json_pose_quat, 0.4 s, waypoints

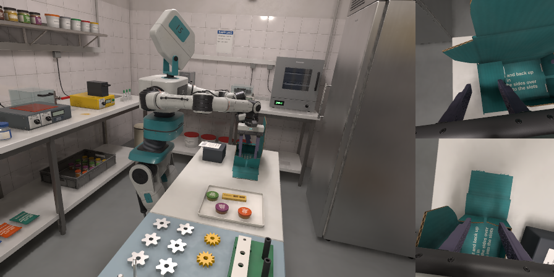R 548 -142 72, 2 0 -100, -100 -2 -2, 68. L 543 58 93, 32 0 -95, 2 -100 0, 66. Base. Camera 534 -1377 566, -15 93 -33, 98 19 7
{"right": {"position": [0.548, -0.142, 0.072], "rotation": [0.007, -0.713, 0.701, -0.006], "gripper": 0.068}, "left": {"position": [0.543, 0.058, 0.093], "rotation": [0.001, -0.987, -0.009, -0.160], "gripper": 0.066}, "base": [0.000, 0.000, 0.000]}

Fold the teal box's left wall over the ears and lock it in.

{"right": {"position": [0.547, -0.142, 0.053], "rotation": [0.001, -0.715, 0.700, 0.002], "gripper": 0.069}, "left": {"position": [0.545, 0.059, 0.062], "rotation": [-0.001, -0.988, -0.010, -0.155], "gripper": 0.042}}
